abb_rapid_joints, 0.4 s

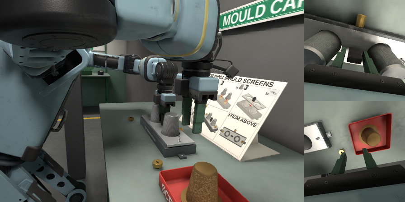R joints -27 105 58 118 99 -89 -139, 415 -392 167, 0 0 -100, -1 -100 0, 44. L joints 110 -3 -90 79 83 -89 81, 465 -96 72, 0 0 -100, -1 -100 0, 44. Torso joints 412. Base. Camera 187 -752 318, 31 92 -23, 95 -31 4
T_ROB_R: MoveAbsJ [-27.1,104.7,57.5,117.9,99.3,-88.5,-139.3], vmax, fine, tool0;
T_ROB_R: g_MoveTo 43.6;
T_ROB_L: MoveAbsJ [109.7,-3.2,-89.7,78.5,83.3,-89.4,81.3], vmax, fine, tool0;
T_ROB_L: g_MoveTo 43.8;
Set_torso [411.6];
Set_base [0.0,0.0,0.0];

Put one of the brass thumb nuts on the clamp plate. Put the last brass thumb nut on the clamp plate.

T_ROB_R: MoveAbsJ [-27.9,104.8,56.8,120.6,98.3,-86.8,-140.3], vmax, fine, tool0;
T_ROB_L: MoveAbsJ [112.7,-3.1,-86.6,79.2,85.7,-92.9,81.6], vmax, fine, tool0;
Set_base [-0.1,0.2,0.0];
